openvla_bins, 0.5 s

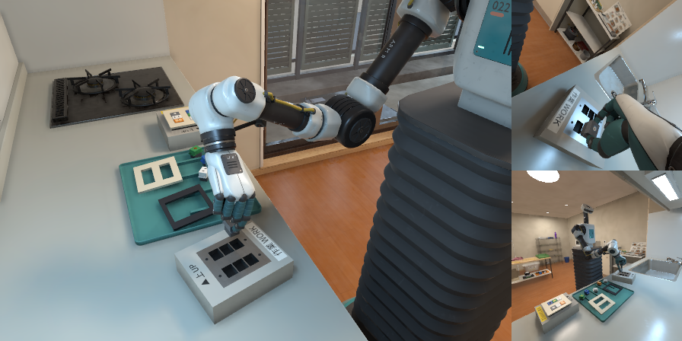R -46 97 746, -18 86 47, 53 49 -69, 12, tips 15 27 124, 15 65 125, 7 43 68, -10 41 61, -21 40 55. Base. Camera 616, 0 -82 -57

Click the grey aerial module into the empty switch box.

133 136 131 128 123 125 0 129 125 130 128 130 130 128 128 126 128 129 126 128 129 126 128 128 128
